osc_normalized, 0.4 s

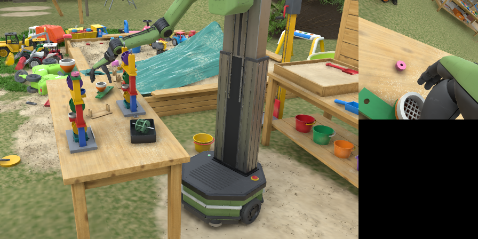R 494 -508 90, -7 -3 -100, 59 -81 -2, 89, tips 15 -5 124, 21 99 125, 4 99 125, -13 100 121. Base. Camera 1552 1247 776, -62 -66 -42, -73 68 1

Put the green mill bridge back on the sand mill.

[-0.002, 0.002, -0.014, 0.000, 0.000, 0.000, -0.85, 0.000, 0.000, 0.000, 0.000, 0.000, 0.000, 0.000, 0.000, 0.000, 0.000, 0.000, 0.000, 0.000, 0.000, 0.000]
